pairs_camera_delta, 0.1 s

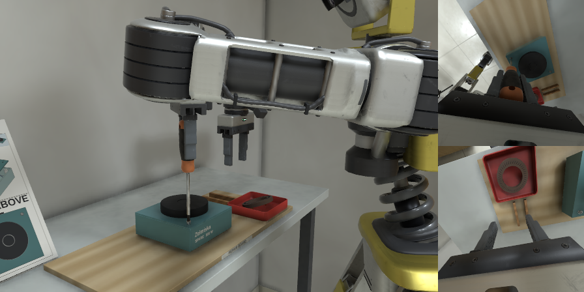R 45 33 1045, -1 98 20, -56 16 -81, 60. L -59 9 744, 0 98 19, -28 -18 94, 33. Base. Camera 368, 0 -98 -19

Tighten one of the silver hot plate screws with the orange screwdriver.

R: position x=+0 y=+0 z=+0 | L: position x=+0 y=+2 z=+0 rotation rx=+0.0 ry=+27.9 rz=+5.8 grip=-10 | base forward=+0 left=+0 turn_left=+0.0
